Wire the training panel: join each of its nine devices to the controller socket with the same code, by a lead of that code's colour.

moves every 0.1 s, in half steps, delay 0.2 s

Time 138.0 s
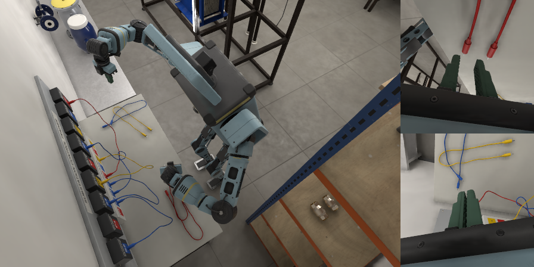C562 R381750463496600494583500444002e415725531 L459826370493587549401500486024e525769299

L502536514
L503532510
L502526504
L499518502
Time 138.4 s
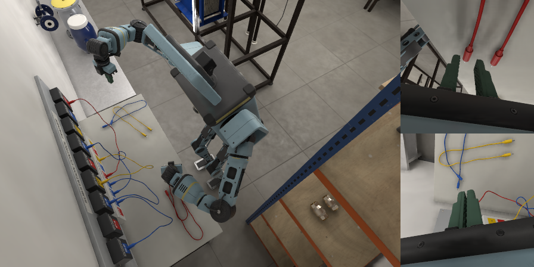C562 R381750463496600494583500444002e415725531 L459833373494587549401500488024e524772301

L500510500
L500504500
hold
L500504500500500500476
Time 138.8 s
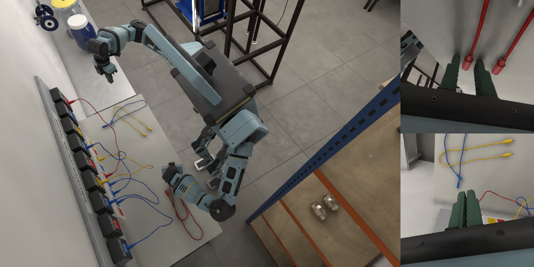C562 R381750463496600494583500444002e415725530 L459837373494587549401500488024e524774302

hold
hold
hold
hold
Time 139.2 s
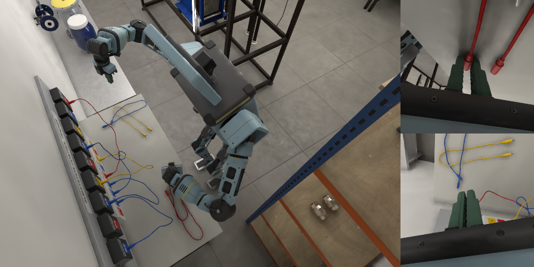C562 R381750463496600494583500444002e415725530 L459837373493587549401499488012e524774302

R500500500
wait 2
L503488500
L502468497
L500434487500496500500
L500408474500492500500
L499394450500486500500e526440467
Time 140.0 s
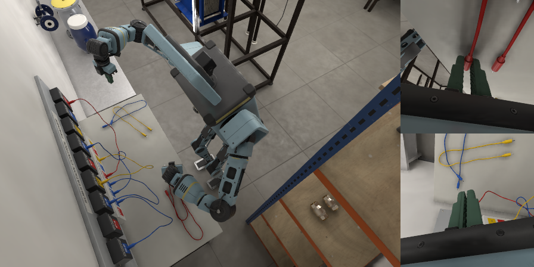C562 R381750463496600494583500444002e415725531 L459834373494587549401500488012e524773301

Re502494501 L497392426500480497500e539432464
L498398406501476498500
L497408398501476498500
L497408398501476498500
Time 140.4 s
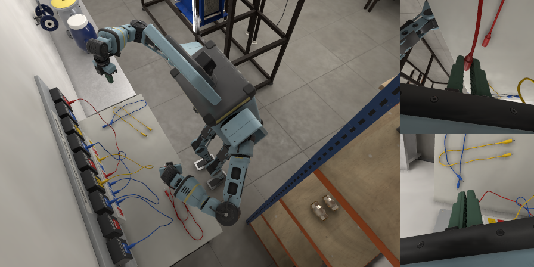C562 R381750463496600494583500444002e415725531 L459812363489587548403500477012e530761295

L496400405502476501500
L496390418503474502500
L496380431506474502500e532450492
L494372447508476503500e522452495
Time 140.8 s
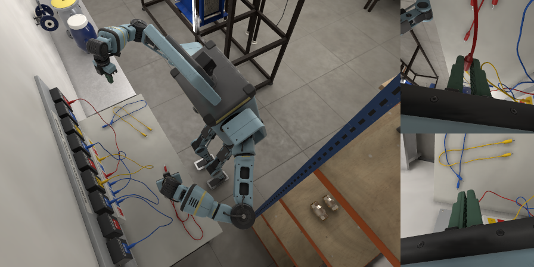C562 R381750463496600494583500444002e415725531 L458791342480586546408500460012e542750291

L492368458509476505500e515456497
L495364471511476506500
L495366481509476507500
L494362488508474509500
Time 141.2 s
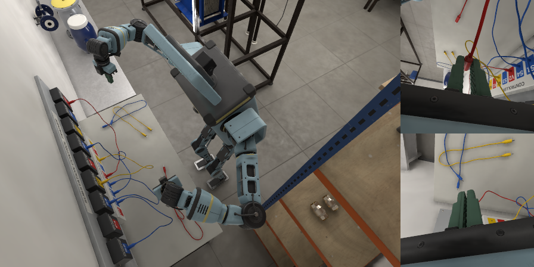C562 R381750463496600493583500444002e415724531 L457764329469583546418501443012e547740289

L494360495508476509500e487456500
L494358498511476509500e483450502
L494364498508476509500
L494376498508478509500
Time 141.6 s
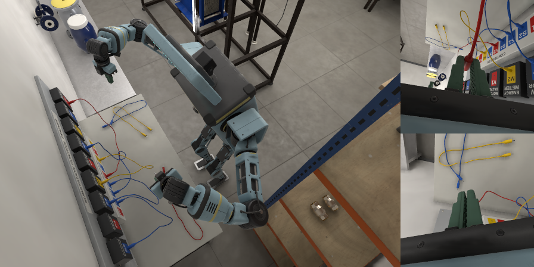C562 R381750463496600494583500444002e415725531 L457734327455577545429500429012e546731289

L496394499507480508500
L496404499505482507500
L494408498504484508500e480454509
L496416499504486508500e484454513
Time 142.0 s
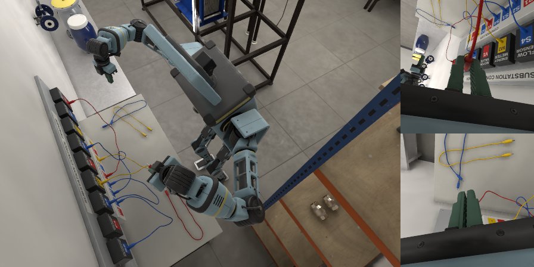C562 R381750463496600494583500444002e415725531 L456708326444572541442501419012e541722290

L497426498502486507500
L498452499502490504500
L500468500
L498482499502496501500
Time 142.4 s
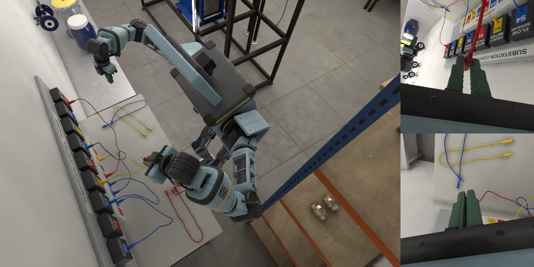C562 R381751463496600494583500444002e415725531 L455690326436568536451501413012e537713293

L498482499
L500484500500498503500
L500484500
L500482500
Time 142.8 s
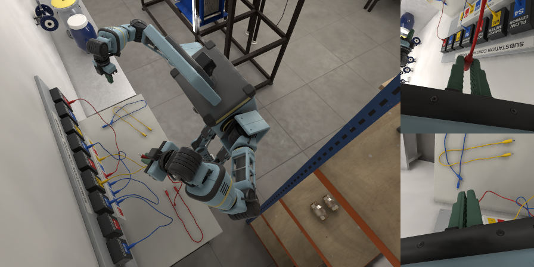C562 R381750463496600494583500444002e415725531 L455684326434566535454501411012e535710294

L498482499500498500500
L497484500502498501500
L499482502
L499468502500500503500
